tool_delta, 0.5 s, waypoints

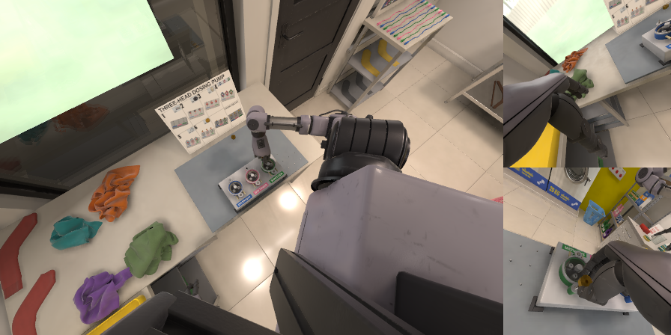R 61 793 328, 0 100 0, 28 0 -96, 20, tips 15 30 124, 22 64 125, 5 65 125, -12 42 56, -28 40 51. L -164 709 -249, 0 100 0, 78 0 -63, 96, tips 15 12 123, 26 -105 124, 5 -106 125, -16 -106 122, -40 -102 103. Base. Camera 1732, 0 95 31, 100 0 0

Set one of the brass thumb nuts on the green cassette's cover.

R500498508500500500486t502518494i499490497m500492497r500500500l500499501 L500500500 B500500500
